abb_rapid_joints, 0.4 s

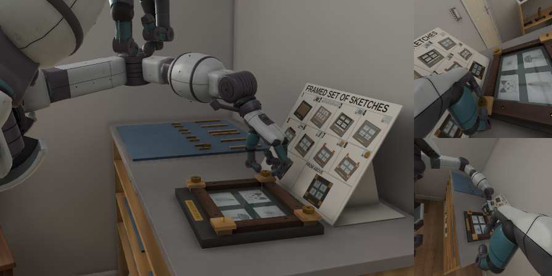R joints 139 98 -43 120 132 -103 -4, 342 -444 384, 0 0 -100, 71 71 0, 16, tips 24 32 133, 26 84 135, 8 55 93. L joints 134 27 -97 98 92 -49 9, 755 -120 48, 0 -1 -100, -45 89 -1, 17, tips 24 -32 133, 25 -84 135, 9 -54 92. Torso joints 282. Base. Camera 167 -1109 427, 38 90 -24, 92 -39 0
T_ROB_R: MoveAbsJ [139.0,98.3,-43.4,119.9,132.1,-102.8,-3.9], vmax, fine, tool0;
T_ROB_R: g_MoveTo 16.2;
T_ROB_R: Set_thumb [24.1,32.4,132.8];
T_ROB_R: Set_index [25.6,83.5,134.7];
T_ROB_R: Set_middle [8.5,54.6,92.8];
T_ROB_L: MoveAbsJ [134.1,26.9,-96.9,97.5,91.6,-48.5,8.6], vmax, fine, tool0;
T_ROB_L: g_MoveTo 16.6;
T_ROB_L: Set_thumb [24.0,-32.2,133.4];
T_ROB_L: Set_index [25.4,-84.1,135.4];
T_ROB_L: Set_middle [8.8,-54.3,92.4];
Set_torso [282.1];
Set_base [0.0,0.0,0.0];

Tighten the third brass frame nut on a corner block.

T_ROB_R: MoveAbsJ [138.9,98.7,-43.7,120.0,132.1,-102.5,-4.3], vmax, fine, tool0;
T_ROB_R: g_MoveTo 16.4;
T_ROB_R: Set_thumb [24.1,32.2,132.8];
T_ROB_L: MoveAbsJ [131.9,25.7,-93.8,104.8,64.8,-63.1,55.0], vmax, fine, tool0;
T_ROB_L: g_MoveTo 16.5;
T_ROB_L: Set_thumb [24.1,-31.9,133.1];
T_ROB_L: Set_index [25.2,-84.1,135.3];
T_ROB_L: Set_middle [8.9,-54.2,92.0];
Set_torso [284.2];
Set_base [-0.1,0.0,0.0];
